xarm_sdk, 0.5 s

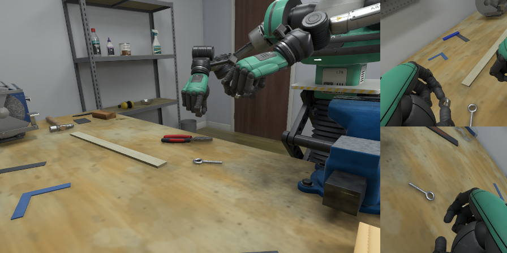R 493 -211 102, 0 0 -100, 85 53 0, 12, tips 17 27 107, 18 66 107, 6 43 75, -10 40 66, -21 40 59. L 521 -48 179, 9 -40 -91, -89 38 -26, 4, tips 18 -33 106, 18 -59 108, 6 -45 62, -10 -42 56, -22 -42 51. Camera 969 315 280, -61 -74 -28, -77 64 -5
right.set_servo_cartesian([493.3, -211.5, 102.2, 179.9, 0.1, 121.7])
right.set_gripper_position(108)
right.move_thumb(17.3, 27.5, 106.7)
right.move_index(17.7, 65.8, 107.5)
right.move_middle(6.1, 43.4, 74.5)
right.move_ring(-10.0, 40.3, 66.3)
right.move_little(-21.5, 39.5, 59.1)
left.set_servo_cartesian([520.7, -47.9, 179.0, -164.0, -18.8, -118.6])
left.set_gripper_position(40)
left.move_thumb(17.9, -32.9, 106.1)
left.move_index(18.1, -59.5, 107.9)
left.move_middle(6.3, -45.3, 62.5)
left.move_ring(-10.3, -42.1, 56.0)
left.move_little(-21.9, -41.9, 50.8)

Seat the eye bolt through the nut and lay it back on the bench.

right.set_servo_cartesian([558.7, -151.1, 65.6, 179.9, 0.1, 126.3])
right.set_gripper_position(113)
right.move_thumb(17.3, 27.4, 106.8)
right.move_index(17.8, 65.9, 107.7)
right.move_middle(6.1, 43.4, 74.6)
right.move_ring(-10.2, 39.7, 66.2)
right.move_little(-21.2, 39.6, 59.1)
left.set_servo_cartesian([559.0, -15.0, 228.8, -145.1, -34.4, -121.6])
left.set_gripper_position(0)
left.move_thumb(18.2, -36.9, 103.6)
left.move_index(19.3, -52.7, 104.6)
left.move_middle(6.4, -45.0, 62.7)
left.move_ring(-10.6, -42.4, 55.7)
left.move_little(-21.6, -41.9, 50.7)
